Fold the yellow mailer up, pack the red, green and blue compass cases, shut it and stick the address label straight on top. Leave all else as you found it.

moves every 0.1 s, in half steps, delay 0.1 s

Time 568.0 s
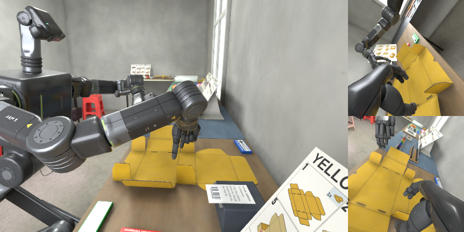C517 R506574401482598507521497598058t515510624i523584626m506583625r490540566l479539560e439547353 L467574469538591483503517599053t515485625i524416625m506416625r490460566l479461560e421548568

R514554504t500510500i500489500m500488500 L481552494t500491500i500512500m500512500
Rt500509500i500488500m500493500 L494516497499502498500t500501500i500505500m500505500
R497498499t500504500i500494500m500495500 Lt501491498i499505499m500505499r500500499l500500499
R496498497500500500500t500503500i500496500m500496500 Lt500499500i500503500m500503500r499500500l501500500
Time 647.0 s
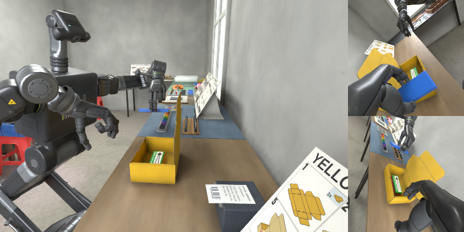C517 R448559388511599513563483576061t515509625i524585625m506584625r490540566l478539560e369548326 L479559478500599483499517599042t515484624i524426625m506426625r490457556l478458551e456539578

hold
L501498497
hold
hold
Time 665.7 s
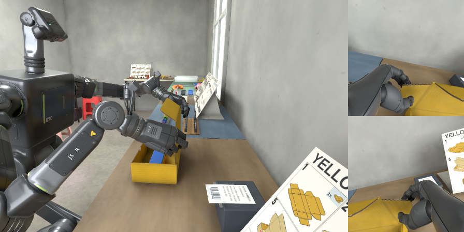C517 R502564394533564569590500457022t516529624i524566625m506566625r490540566l478539559e410582339 L509564471519564426403500476020t515471625i524435625m506436625r490460567l479461559e431555563

Rt499504500i500497500m500495500 Lt500495500i500505500m500505500
Rt500504500i500497500m500495500 Lt500495500i500505500m500505500
Rt500504500i500497500m500495500 Lt500495500i500506500m500505500
Rt500505500i500497500m500495500 Lt500495500i500506500m500505500
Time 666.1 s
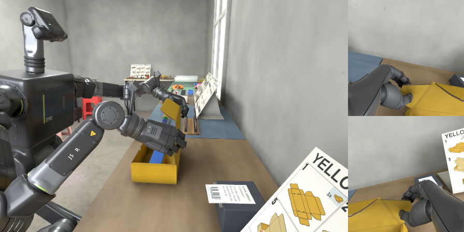C517 R502564394533564569590500457012t515534624i524562625m506559625r490540566l478539559e410582339 L509564471519564426403500476007t515464625i524441626m506442625r490460567l479461559e431555563

Rt500505500i500497501m500495500 Lt500499500i500506500m500506500
Rt500505500i500496501m500500499 Lt500496499i499501499m500502499r500500499
Rt500500499i500495500m500501499 Lt501492497i499502498m499503497r500500498l500499499
Rt500499499i500493499 Lt501487495i499502498m499504496r500500497l501500497
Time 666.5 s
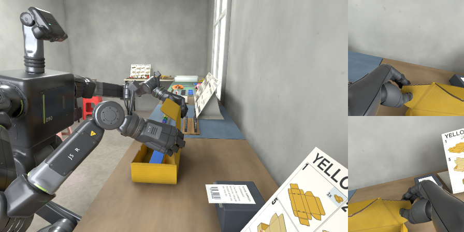C517 R502564394533564569590500457005t515538625i524559626m506556626r490540566l478539559e410582339 L509564471519564426403500476001t515463625i524448626m507445626r490460566l479461559e431555563

Ri500494500 Li499504499m499506497r500500497l501500497
Rt500506499i500499499m500498499 L498498501i499504499r500500497l501500497
Rt501511497i499498498m500496498r500500498l501500498 Lm500507497r500500497
Rt501512497i499498498m500495498r500500497 Lr500500497l500500498
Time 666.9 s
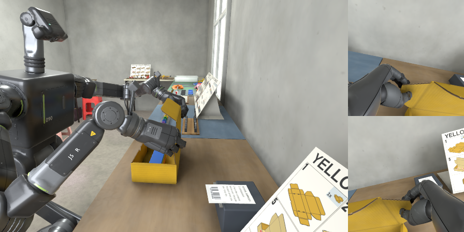C517 R502564394533564569590500457002t515538624i524553626m506557625r490540566l478539559e410582339 L509564471519564426403500476000t515460624i523448625m506444625r490460563l479461556e431555563

R497498499500502500500i499497498l501501497 L498498501500496500500r500500497l500500498
R491498500502516499500i499496498r500500497 L491500500497482499500
R486500503502530499500r500500497l501500498 L486500499497468499500r500499497l500499498
R482500505502538499500m499494497r500500497l500500498 L481500499497462499500
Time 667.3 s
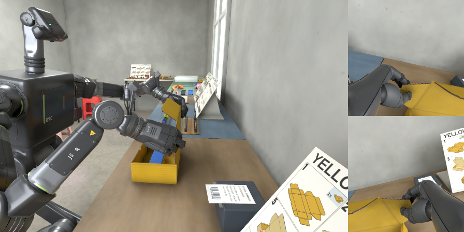C517 R502564395536564568588500453000t515541624i524554625m507557625r490540563l479540556e410582339 L509564471523564426404500471000t515461624i523448625m506445625r490460559l479461553e431556562

R482500505504540498500r500500497l500500498 L480500497497460499500e521512475
R478500509504542495500m499493497l500500498 L476500493496458497500r499499499l500499499
R472500515504542495500t502510497r500501497l500501498 L469500489493458495500
R470502520506538494500i499497499m499491496l500501498 L467500484493464495500
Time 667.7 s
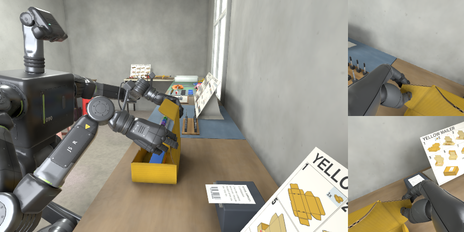C517 R499564395555562556571500430000t514541624i523553624m506559626r490540559l479540554e411587344 L506564471544562435417500445000t514460624i523448625m507443626r490459557l479460552e435559558

R473502526507530492500 L468500478493472495500t503491497m499510495r500499499l500499499
R476500531505520493500 L471500470492478493500
R480500535505514493500t504508497r500501499l500501499 L473500467494484492500
R487500539503512494500e516508535 L479500461495488496500t504494499i499506498r500499499e527514452
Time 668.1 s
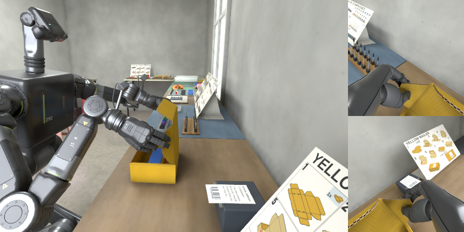C517 R494565399570556543553500415000t514543623i523555625m506558625r490541557l478541552e413592353 L501564469561556444432500427000t513458623i523446625m507443626r490458556l478458551e440564549

R492502540501510497500i499492497m500494497 L485500458499490498500i499508497m499507497e530508450
R499500541500506500500i499492497m500496498r499501499 L491500457500494500500m499505498e529506448
R504500537500504500500t500509496i499494498m500498499 L496500462500496500500t502490496i498507497m500502499
R502500530 L498500470
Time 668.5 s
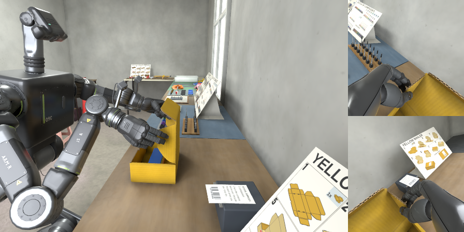C517 R492565405576553537544500410001t517541624i524558626m506555624r490542556l478542551e417593360 L498564463567553449439500421001t517461625i524444626m506447624r490457556l478458551e445567540

Lt497490497
hold
Rt497509497i498488497r500501500
R500502509t497506498i499491498m500496499 L499502489t497494498i499509497m500505498
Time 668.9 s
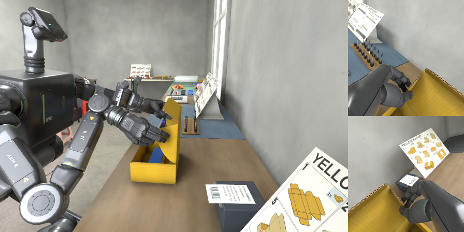C517 R493564407577553535542499409004t518542623i524562627m506558625r490542556l478542551e418593363 L498564461569553450441500419004t518460624i524440627m506444625r490457556l478458551e447567536

R500502496501490502500t499502499i500497499m500499499r500500499 L499502503500510500500t499498499i500503499m500502499
R498502479501486502500t500499500i500501500m500501500r500499500 L499502519500512500500t500501500i499500500m500499500
R500502470499486503500i500502500m500502500 L503500528501514502500t501502500i499499500
R506500468497486504500t500497500i500503500m500503500 L511498528502514504500t501503500i500498500m500497500
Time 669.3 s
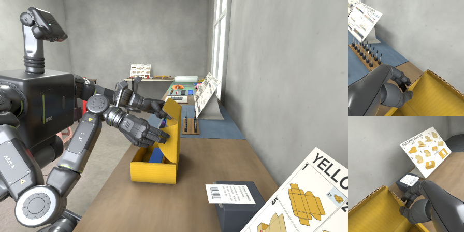C517 R492565405575553538545500411003t517541623i525562627m506558625r490542556l478542551e416594360 L498565462567553448439500421003t518460624i524439627m506444625r490457556l478458550e445567540

R507496471496486505500t500497500i500503500m500503500 L514496527503514505500t500503500i500497500m500497500
R506494472496486505500t500492500i500505499m500506500r500500501l500499501e488482461 L511494526505514504500t499506500i500494500m500494500r500501502l500501501e476478544
R490484464497476504500t499486501i499508499m500511500r500498503 L495486537504524503500t498512500i500492499m500490500l501503503e457468568
R472476451499464503500t498482501i499511499m500514500r500499506l501498505 L480476551504536503500t498516500i500489499m500486500r500501505l500501504e429456596
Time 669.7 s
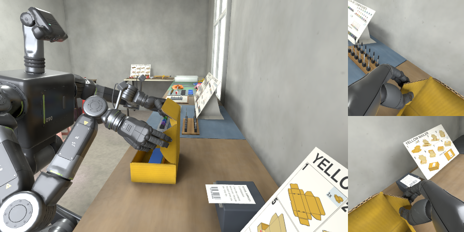C517 R494565399570556544554500416012t517537623i524566627m506562625r490542556l478542551e413592352 L500565468560556443431500428011t518464624i524436627m506439625r490458556l478458551e440564549

R465472439499446503500t498486501i499508500m500509501r500499504l501499503 L477472567504554503500t498514500i500491499m500489500l501502504
R476474433496436502500m500504500r500500503l501499506 L486474568504564503500r500501507l501501505
R507482453493444504500i500500499m500501500r500500502 L514480544506558503500t499504500r500501505
R538494478489456506500i500499500r500500502l500499504 L542490516511546503500r500501503l500499503
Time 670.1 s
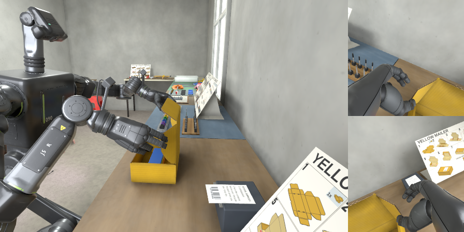C517 R488560389549559564580500440041t515520625i523576626m506575625r490540561l479540556e399584333 L496560480535559428410500456040t516480624i524425626m506425625r490459562l479461556e421553571

R557502492486460507500t500499500r500500502 L558502499515540503500r500500502l500500502
R559506496485460506500r500500502 L557506492515540503500
R557510506490454503500r500500502 L554510483510546502500
R552516518496450502500r500500502 L548514475504550500500
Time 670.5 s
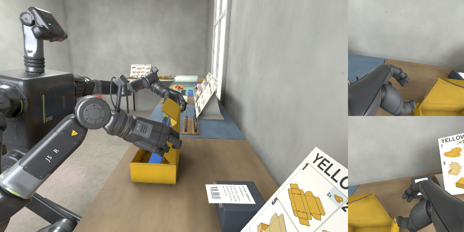C517 R497560386524567570595500468042t515519625i523575626m506575625r490540564l478539559e405576331 L506561481510567426401500486042t515482624i524424625m506425625r490460566l479461559e425550569

R540514524500456500500 L536512470502544499500
R527508526499468498500 L523506470499534498500
R511502517499484498500 L508500480499518498500
R501498506 L499498494
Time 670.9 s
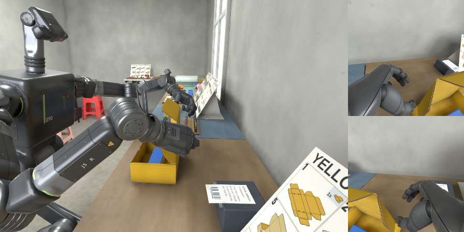C517 R505564390501568573600501499042t515518625i523575626m506575625r490540566l478539560e416573338 L514563475487568428402499518042t515482624i524424625m506425625r490460566l479461560e435553560

hold
L497498499
R500500500500500500500
hold
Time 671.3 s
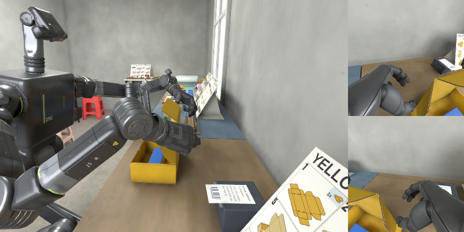C517 R505563391500568573600500501042t515518625i523575626m506575625r490540566l478539560e417573338 L514563474485568428402500520042t515482624i524424625m506425625r490460566l479461560e436553559

R494498510500498500500 L489498492
R486496530 L474496477500498500500
R481496542500498500500 L467496468
R480496540 L469498467500498500500e499494503
